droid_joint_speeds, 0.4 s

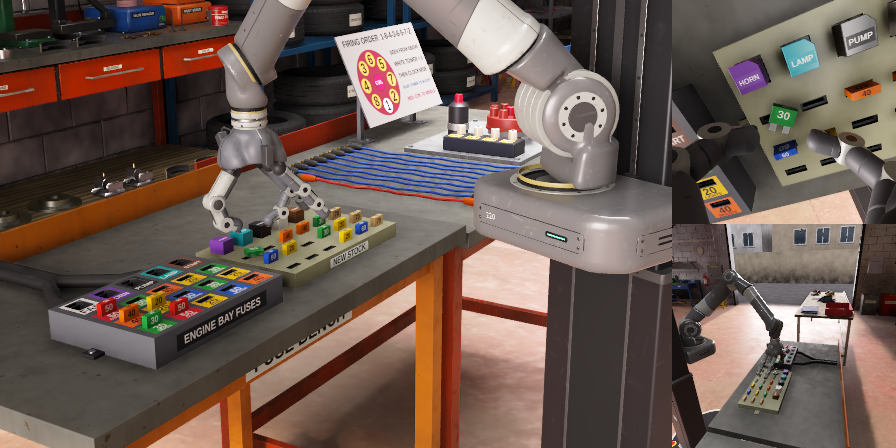R joints 26 43 -49 106 27 58 70, 300 -474 50, 0 -1 -100, -100 2 0, 42, tips 0 -34 158, 30 124 157, 0 31 160, -30 125 157. Torso joints 773. Base. Camera 1146 989 563, -55 -79 -29, -82 58 -2

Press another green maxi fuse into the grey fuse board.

[0.09, 0.13, 0.11, 0.01, 0.19, -0.13, -0.03, 0.73, 0.000, 0.000, 0.000, 0.000, 0.000, 0.000, 0.000, 0.000, 0.000, 0.000, 0.000, 0.000, 0.000, 0.000, 0.000, 0.000]
